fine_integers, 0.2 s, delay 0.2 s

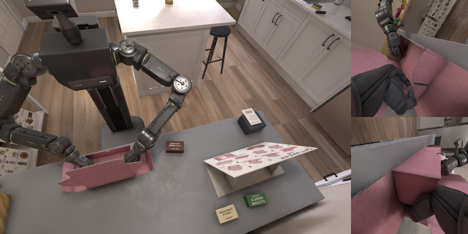R 499 -116 840, 73 -15 -67, 12 99 -9, 0, tips 14 36 101, 18 48 104, 3 49 104, -11 48 102, -23 49 92. L 508 107 861, 34 -1 -94, 2 100 0, 0, tips 14 -28 91, 16 -43 92, 5 -38 53, -9 -36 47, -18 -35 43. Base. Camera 787 193 1689, -50 22 -84, 30 95 7
49912,-11612,83958,908,23048,-1658,0,1352,3639,10089,1775,4778,10362,307,4862,10360,-1072,4807,10233,-2345,4907,9189,50767,10738,86051,237,27903,-110,17,1424,-2773,9053,1603,-4325,9159,544,-3776,5310,-869,-3578,4729,-1820,-3466,4271,0,0,0

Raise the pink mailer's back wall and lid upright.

49934,-11753,83370,921,22698,-1654,0,1486,4607,9657,1736,4130,10122,314,4755,10323,-1064,4731,10212,-2336,4977,9191,50812,10716,86003,245,27906,-93,922,1426,-2438,9034,1499,-5358,9159,544,-3782,5862,-863,-3426,5245,-1823,-3346,4668,-3,-2,-1
